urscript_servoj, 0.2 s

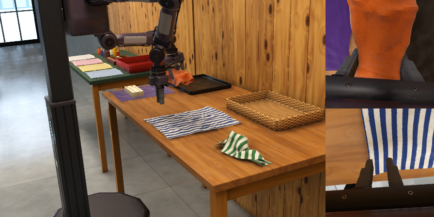R joints 87 53 -135 121 -47 -25 -29, 292 -228 91, 0 1 -100, -5 -100 -1, 23. L joints 26 11 -8 64 -43 -72 -43, 604 221 83, 21 0 -98, 98 0 21, 66. Torso joints 879. Base. Camera -367 -1773 588, 38 87 -30, 91 -41 -6
servoj([1.5108, 0.9311, -2.3627, 2.1135, -0.8143, -0.4282, -0.4988]) # right
rq_move(202) # right
servoj([0.4572, 0.1889, -0.1350, 1.1207, -0.7561, -1.2592, -0.7534]) # left
rq_move(101) # left
set_torso([0.879])
set_base([0.000, 0.000, 0.0000])

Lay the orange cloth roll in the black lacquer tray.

servoj([0.4560, 0.1878, -0.1337, 1.1245, -0.7574, -1.2621, -0.7519]) # left
rq_move(107) # left
